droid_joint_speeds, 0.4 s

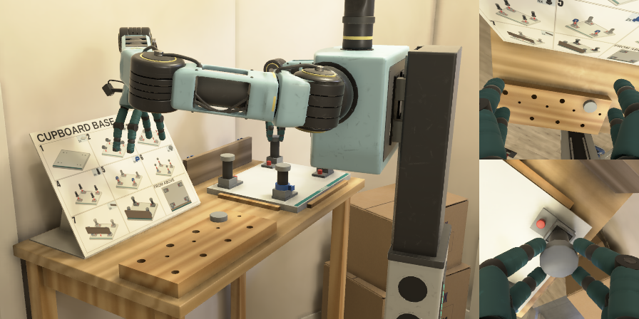R joints 44 84 -47 86 -94 87 -116, 423 -536 86, 0 0 -100, 45 -89 0, 28, tips 19 -21 131, 19 23 131, -19 22 131, -19 -23 131. L joints 97 31 -86 86 -84 99 -35, 514 122 208, 0 0 -100, 0 -100 0, 112, tips 19 66 131, 19 -66 131, -19 -66 131, -19 66 131. Torso joints 741. Base. Camera -196 1178 512, 39 -88 -27, -92 -40 0

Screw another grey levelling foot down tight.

[-0.03, -0.01, 0.04, -0.01, 0.00, 0.02, 1.98, 0.93, 0.000, 0.016, -0.007, 0.000, -0.026, -0.009, 0.000, -0.027, -0.011, 0.000, 0.025, -0.009, 0.00, 0.00, 0.00, 0.00, 0.00, 0.00, 0.00, 0.00, 0.000, 0.000, 0.000, 0.000, 0.000, 0.000, 0.000, 0.000, 0.000, 0.000, 0.000, 0.000, 0.000, 0.000, 0.000, 0.000]
